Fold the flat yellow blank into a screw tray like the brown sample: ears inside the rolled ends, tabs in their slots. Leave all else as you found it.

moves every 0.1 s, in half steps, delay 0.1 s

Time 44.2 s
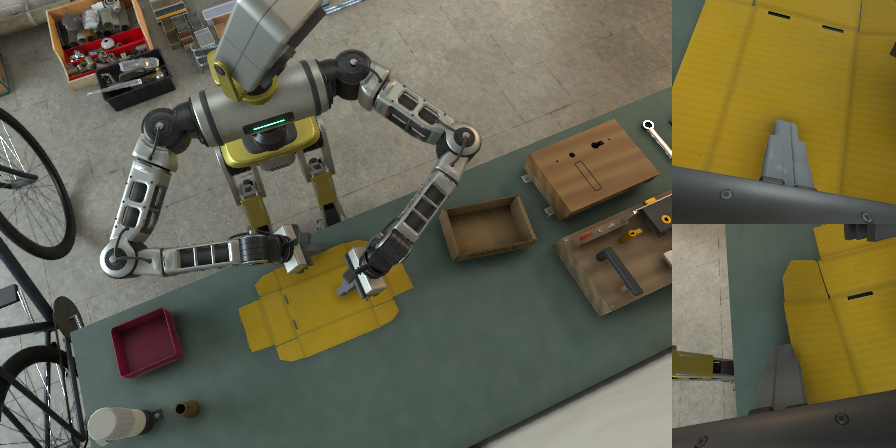C567 R485765346565571527538500407000e377728327 L495766318447581477462502593000e564717391

R509474480
R510476476501502496500
R511478472502502494500
R514478464501502492500
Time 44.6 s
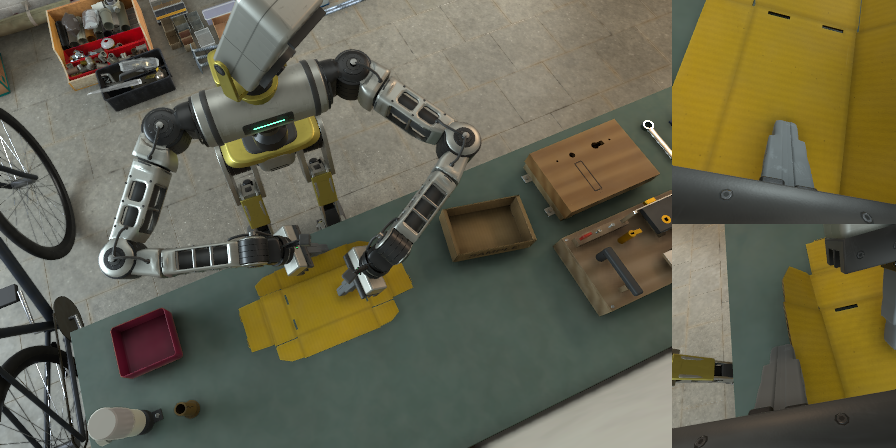C567 R487760344566570528538501407000e378726326 L495766318447581477462502593000e564717391

R516480457501500492500
R518484451503500490500e508494496
R519492447503502490500e509502499
R519506447503502490500e510512501
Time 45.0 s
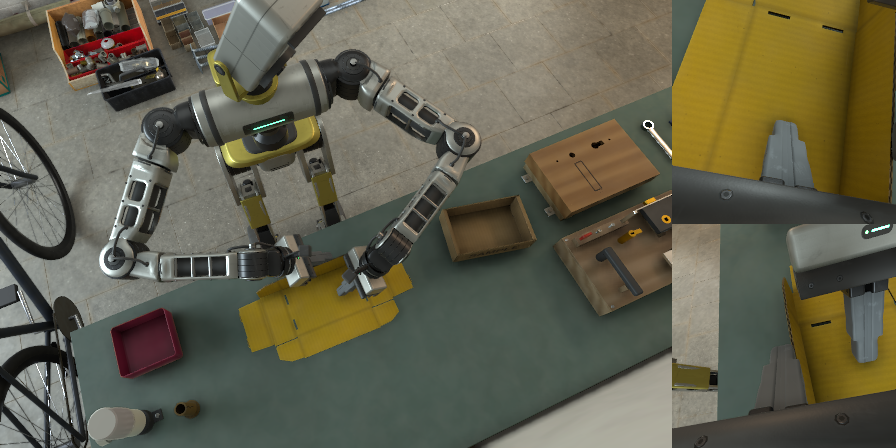C567 R490755336570565529538501407000e379725326 L495766318447581477462502593000e564717391

R517516453502502492500e512518502
R512522464
R507518479
R497498501
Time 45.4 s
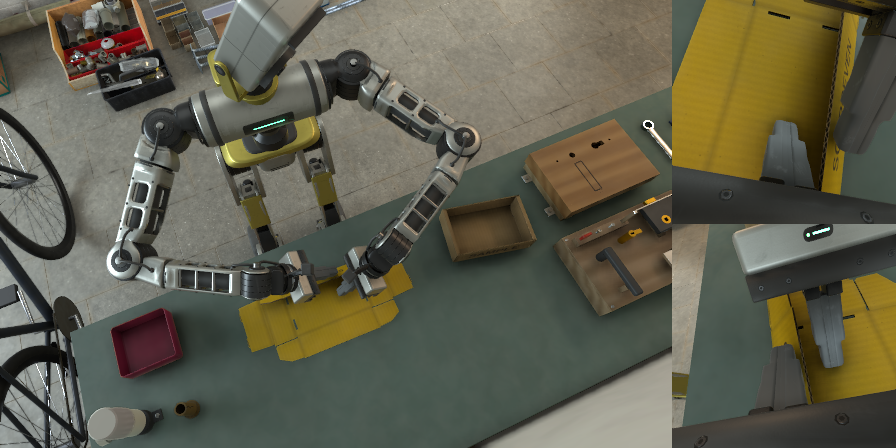C567 R493758328573561530538501407000e382728326 L495766318447581477462502593000e565717391

R491478516497500501500
R485464508
R484458484
R487470448
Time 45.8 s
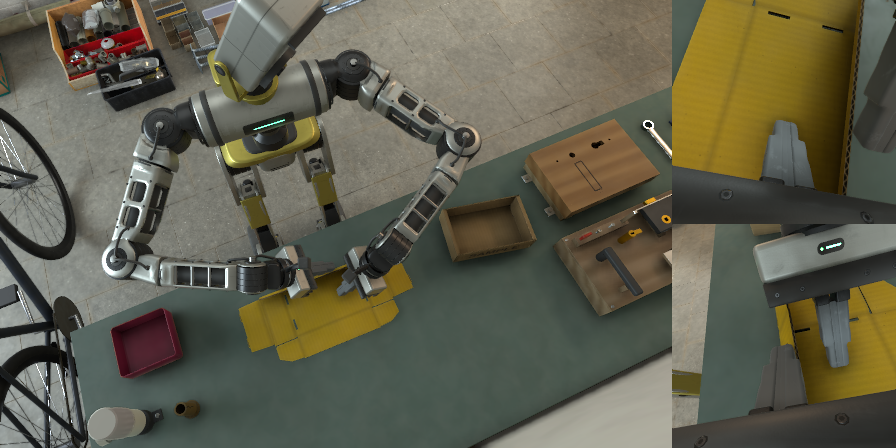C567 R490753330573562529538500407000e380726326 L495766318447581477462502593000e564718391

R497488417
R516506404
R533520405
R542528408499500504500
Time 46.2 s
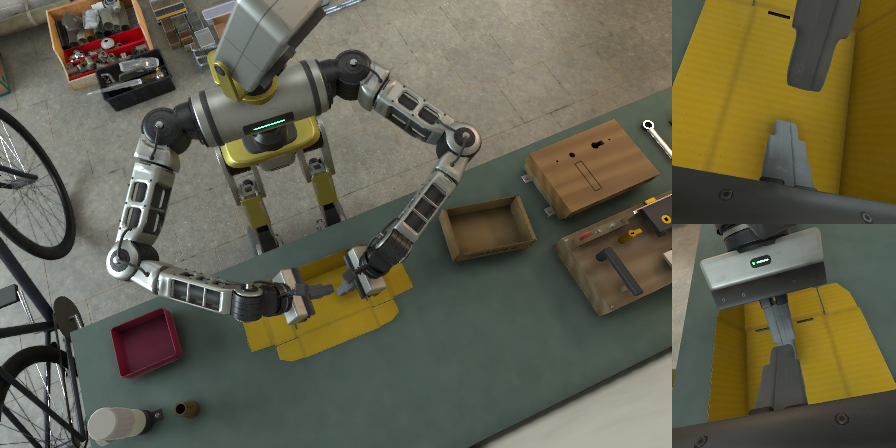C567 R491751313573562530538500407000e384725325 L495766318447581477462502593000e565717391

R544532409498502508500
R548532417495502509500
R551530426494500511500
R548532442494500511500
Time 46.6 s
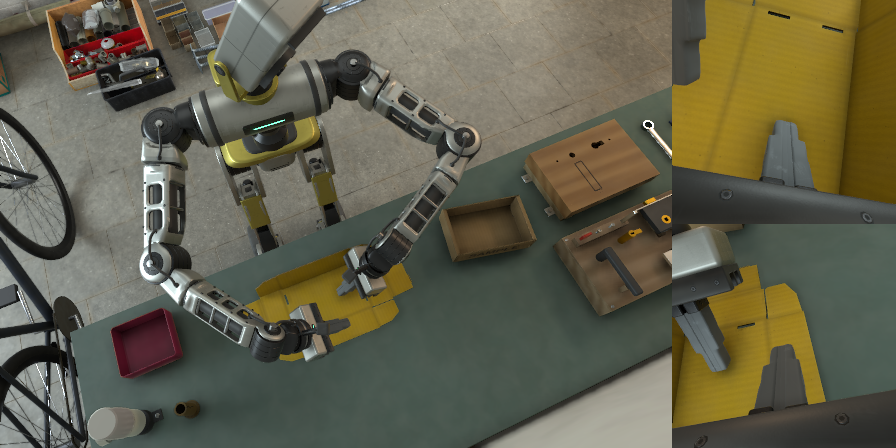C567 R501757295569566529538500407000e402724323 L495766318447581477462502593000e565717391

R541534458494502511500
R529538476
R516536490
R506528496
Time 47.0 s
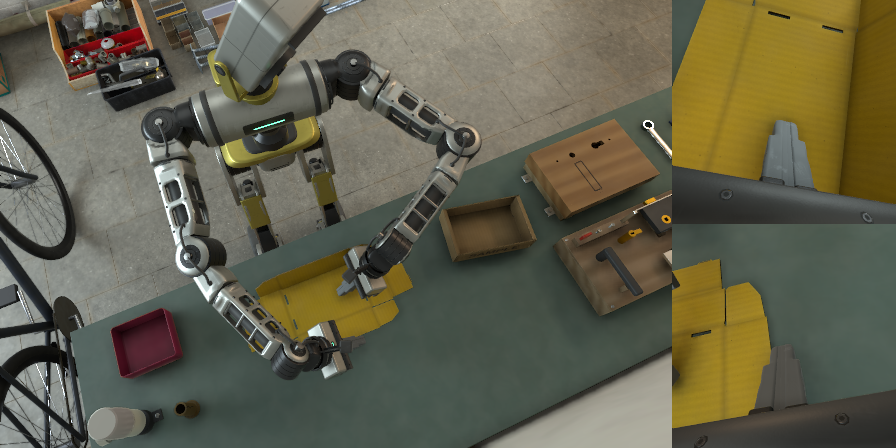C567 R509764288566571527538500407000e422721326 L495766318447581477462502593000e564717391

hold
R503506499
hold
hold
R501506503
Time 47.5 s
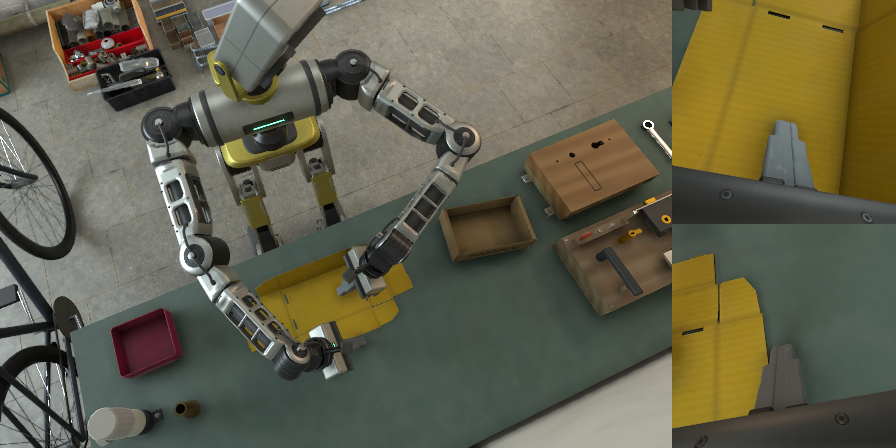C567 R509766288566571526537500407000e424722326 L495766318447581477462502593000e565717391

R499504510
R494504517
R493502523
R494502519
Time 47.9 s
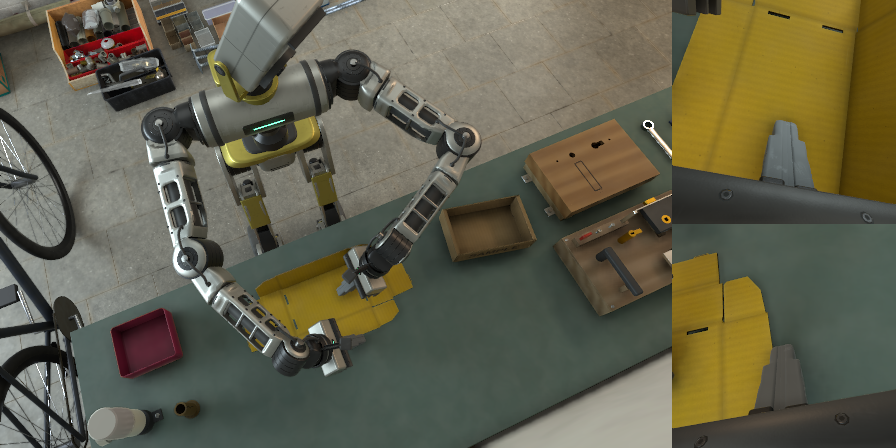C567 R508766290566571525537499407000e420723325 L495766318447581477462501593000e565717391

R497500516
R500494513
R500486513
R500478515
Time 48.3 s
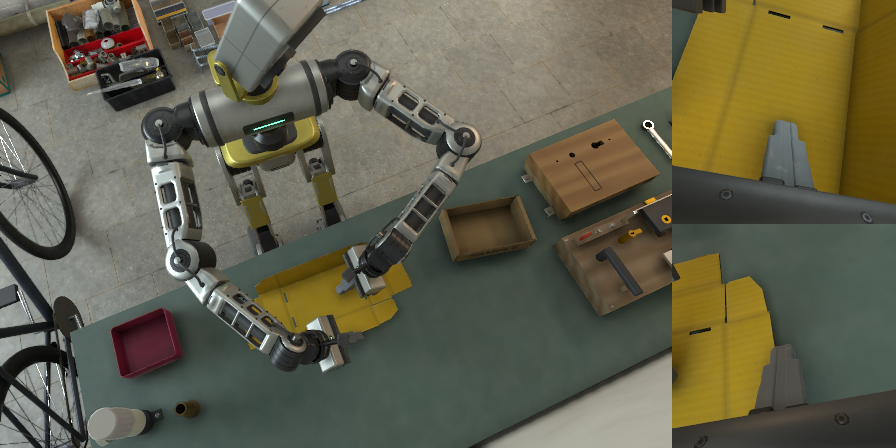C567 R507765291566571524536498407000e416724325 L495766319446581478463500593000e565717391

R500476515
R499474516
R496474518
R496476520505498497500
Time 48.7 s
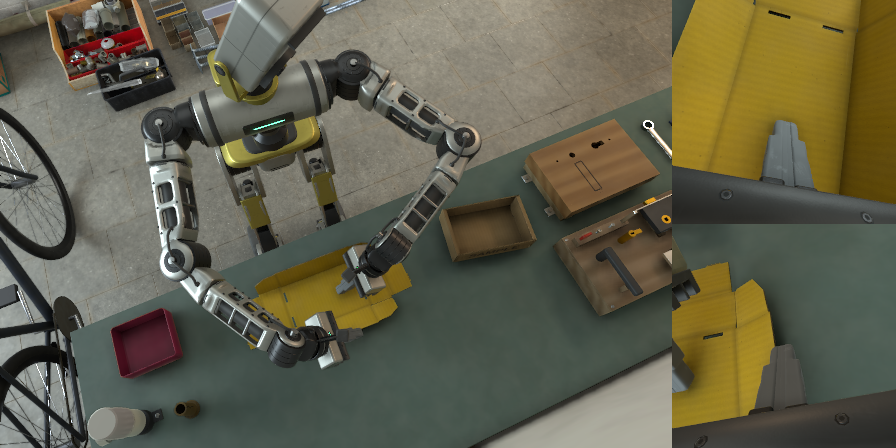C567 R507760293566571524536498407000e414722324 L495766319446581478463500593000e565717391

R496480520
R503494503
R514514475501496503500
R517534468501498504500
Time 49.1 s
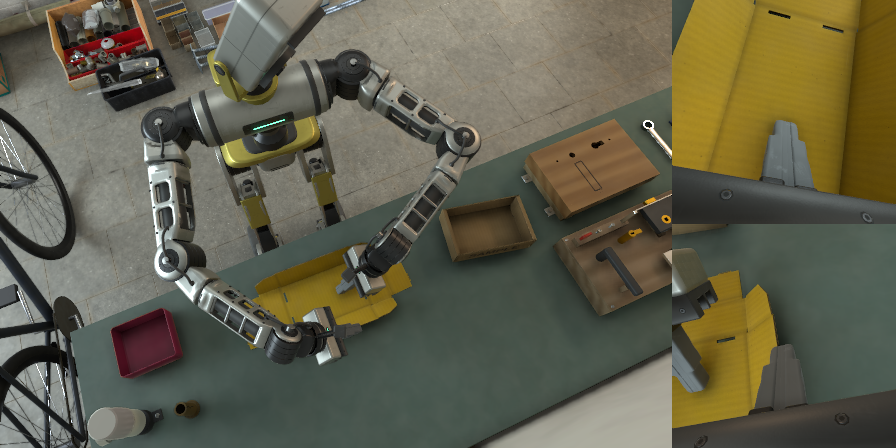C567 R507757294567570526537499407000e412721323 L495766319446581478463500593000e564717391

R509550480
R502544492
R501524496
hold
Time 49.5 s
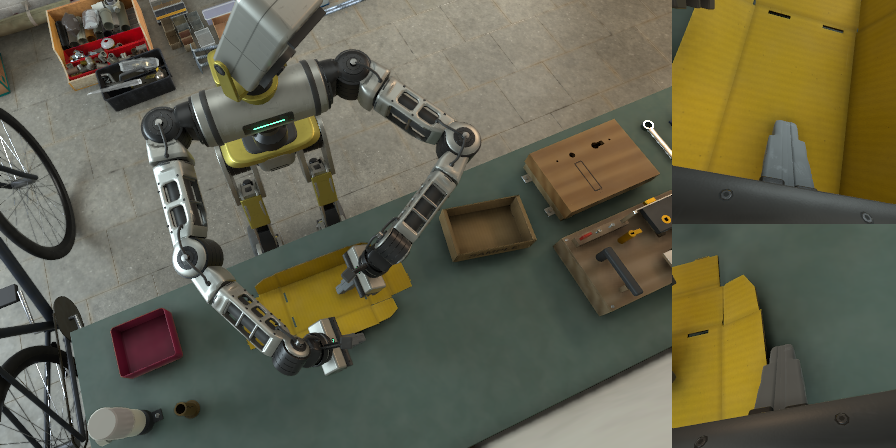C567 R508765290565571526537500407000e420722325 L495766319446581478463500593000e564718391

hold
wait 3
R499502496
hold
R501504496
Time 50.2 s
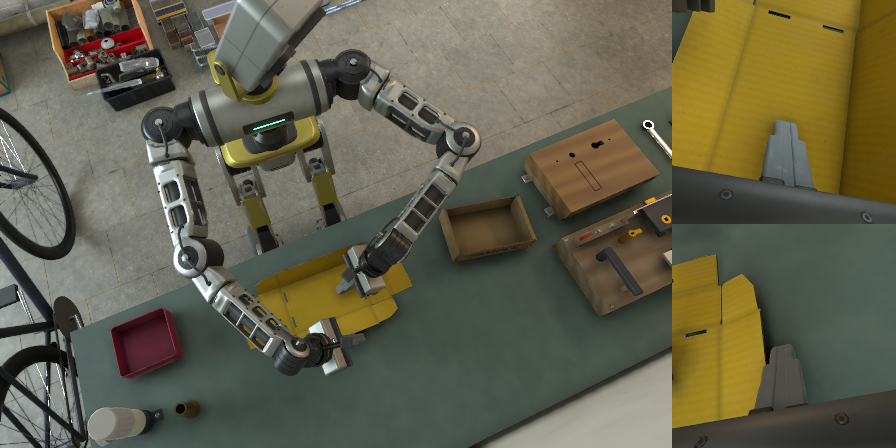C567 R508766290565571526537500407000e421723325 L495766319446581478463500593000e564718391

hold
hold
R496502507
R491500516500502500500
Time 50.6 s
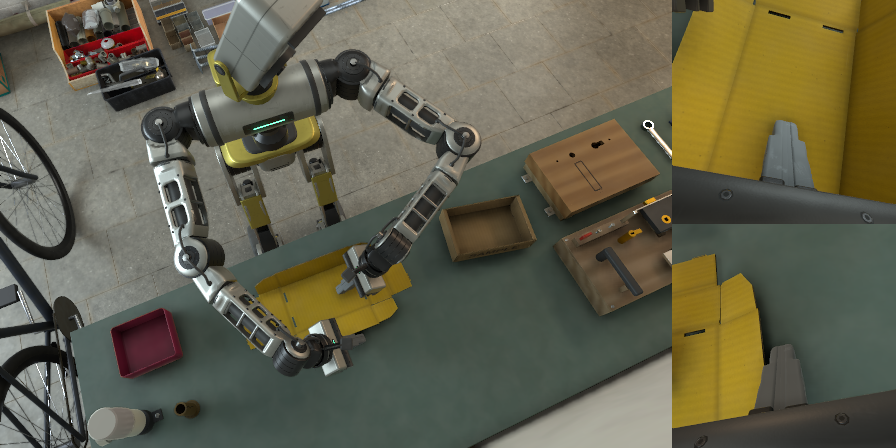C567 R508766290565571526537500407000e421723326 L495766319446581478463500593000e564718391

R489492515
R494484513
R494482513
R494482517503498499500
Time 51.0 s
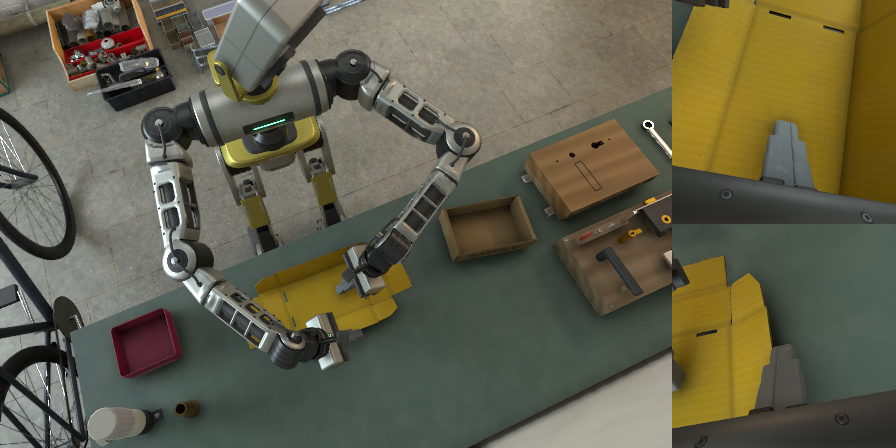C567 R507763292566571525536499407000e414723324 L495766319446581478463500593000e564718391

R492484518
R491484520503498497500
R489482528504498495500
R486482537506498494500
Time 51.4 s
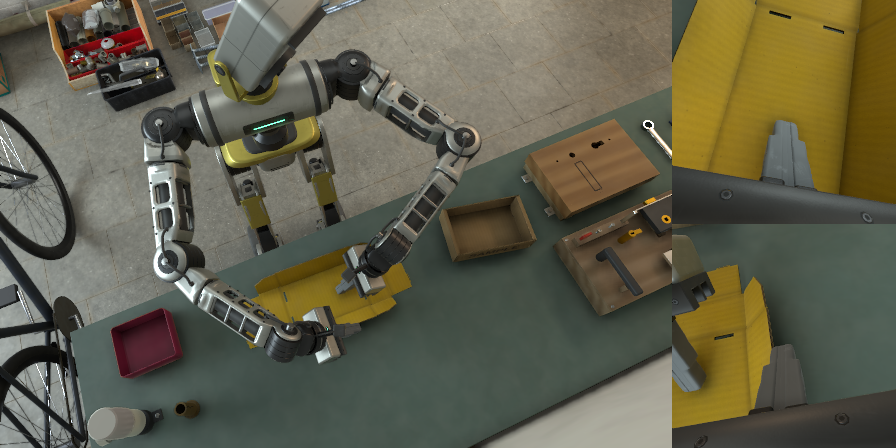C567 R505759295567570525536499407000e409723323 L495766319446581478463500593000e564718391

R482484543507498492500
R481488546505498491500
R481500544505498491500
R483512541504498493500
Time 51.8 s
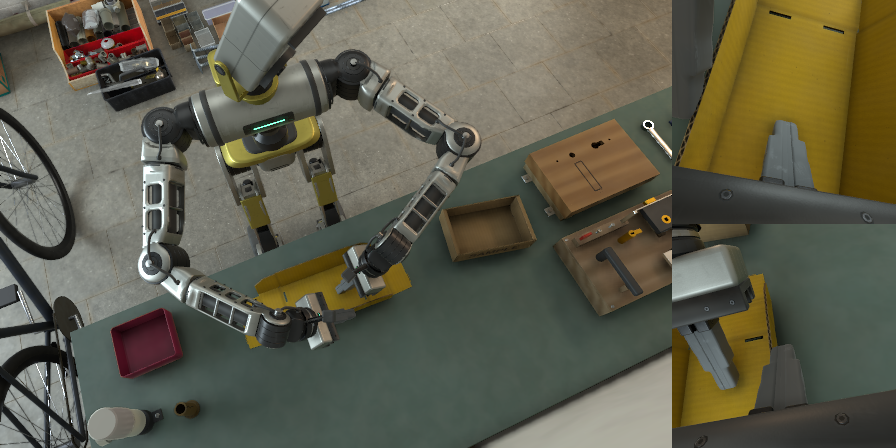C567 R502756304571565527536499407000e400725323 L495766319446581478463500593000e564718391

R488518532
R492516518
R502498492501498503500
R510482468501498504500
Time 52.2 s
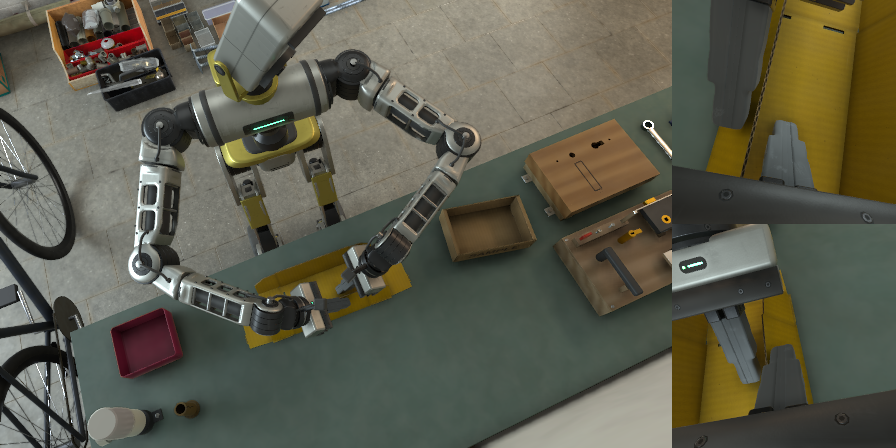C567 R500758310574562527536499407000e394728324 L495766319446581478463500593000e564718391

R518480443499500510500
R513490428495500515500
R476502425495500515500
R435512427496500513510
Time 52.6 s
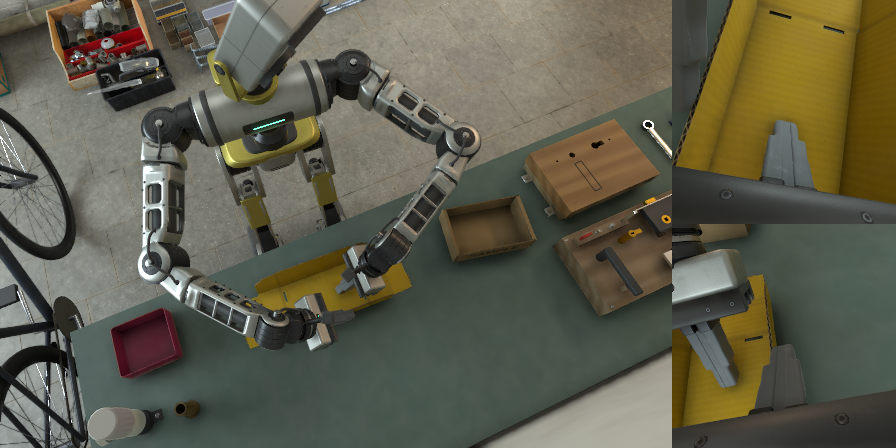C567 R502754300569567527536500407000e403723323 L495766319446581478463500593000e564718391

R410516433491500520509
R404518446489500528505
R403518454490500524500
R407522457495500515505
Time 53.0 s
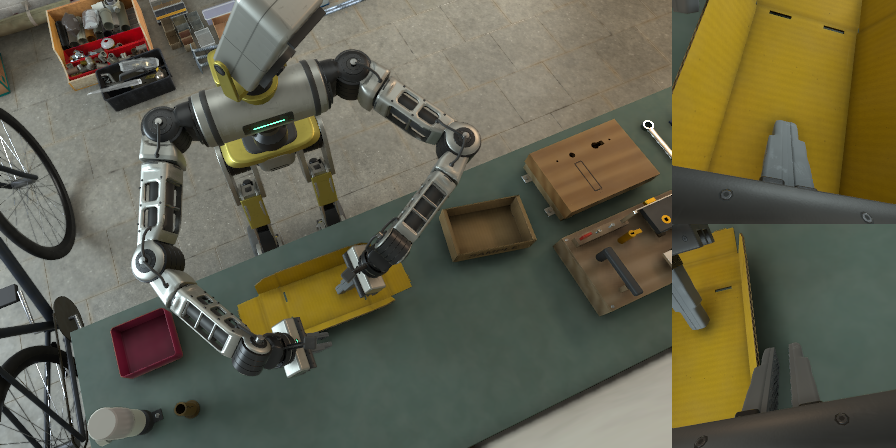C567 R486757286559578523536500407016e400718321 L495766319446581478463500593000e564718391

R414522462
R424522469
R452514480
hold
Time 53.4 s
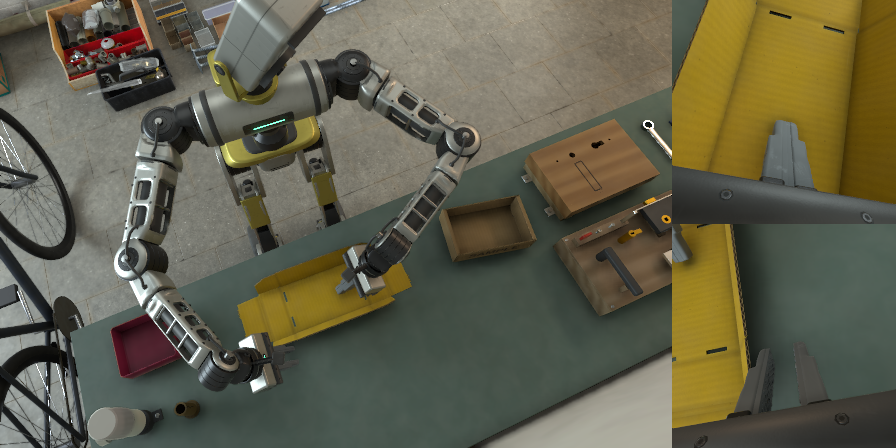C567 R467761279553582521536500407021e391718322 L495766319446581478463500593000e564718391

hold
hold
hold
hold
R493502523500500500508e467494504
